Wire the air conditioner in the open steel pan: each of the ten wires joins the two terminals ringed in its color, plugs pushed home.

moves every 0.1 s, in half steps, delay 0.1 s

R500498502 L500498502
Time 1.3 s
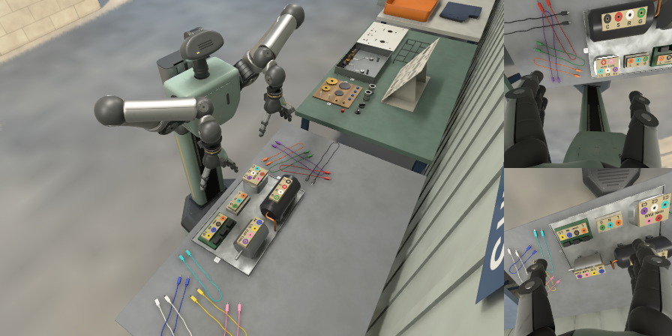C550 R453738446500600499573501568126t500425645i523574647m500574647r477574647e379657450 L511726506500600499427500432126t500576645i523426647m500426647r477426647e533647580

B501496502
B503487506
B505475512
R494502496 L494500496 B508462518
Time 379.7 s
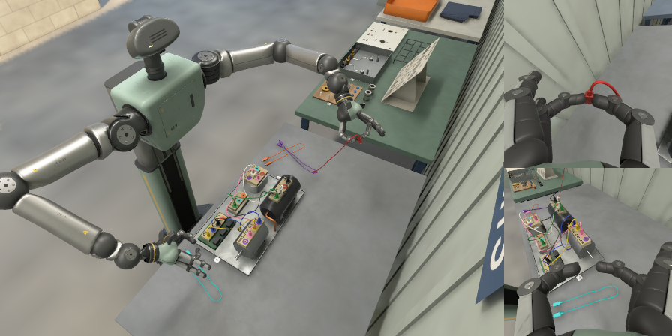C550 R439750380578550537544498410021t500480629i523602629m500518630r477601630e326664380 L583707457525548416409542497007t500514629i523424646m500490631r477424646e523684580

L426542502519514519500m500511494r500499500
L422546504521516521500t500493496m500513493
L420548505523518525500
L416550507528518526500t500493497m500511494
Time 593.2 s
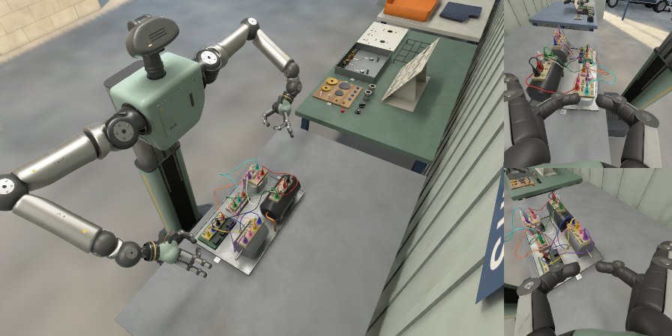C550 R439750381578551536544497410021t500480629i523601631m500518630r477601631e324667381 L510749529449541424417501556021t500520629i523399631m500482630r477397629e488678621

hold
hold
hold
hold
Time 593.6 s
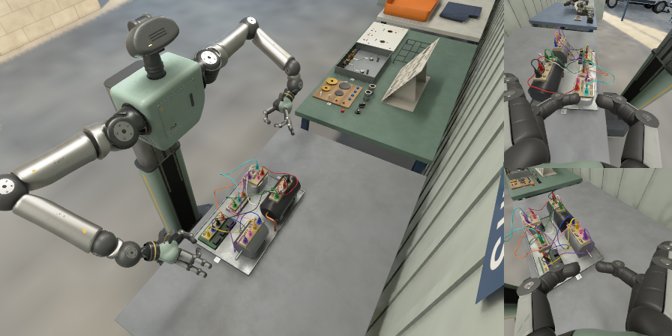C550 R439750381578551536544497410021t500480629i523601631m500518630r477601631e324667381 L511748529449541424417500556021t500520629i523399631m500482630r477397629e487677621

hold
L498498500
hold
hold
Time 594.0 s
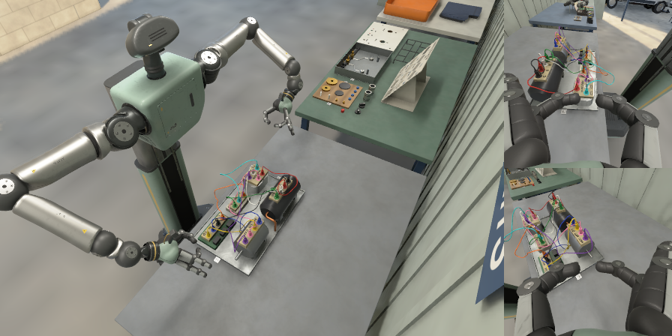C550 R439750381578551536544497410021t500480629i523601631m500518630r477601631e324667381 L511748529449541424417500556021t500520629i523399631m500482630r477397629e487677621

L498500500
hold
hold
hold
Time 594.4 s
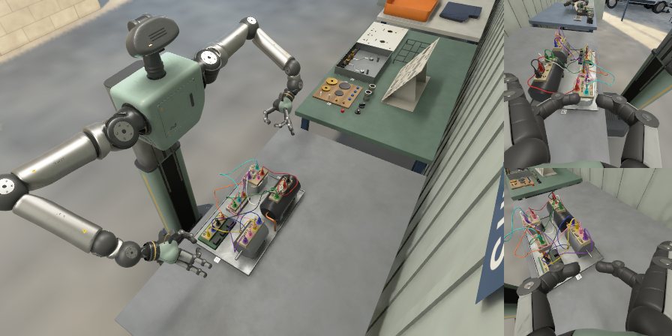C550 R439750381578551536544497410021t500480629i523601631m500518630r477601631e324667381 L511748529449541424417501556021t500520629i523399631m500482630r477397629e487677621

done
